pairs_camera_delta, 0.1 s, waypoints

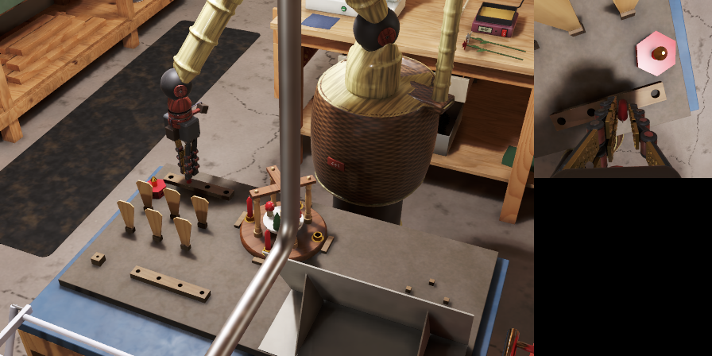R -226 -25 1920, 3 78 62, -78 -37 51, 18. Base. Camera 1245, -3 -78 -62

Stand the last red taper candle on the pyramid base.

position x=+1 y=+1 z=+0 rotation rx=-0.4 ry=+0.0 rz=+0.0 grip=-18 | base forward=+0 left=+0 turn_left=+0.0
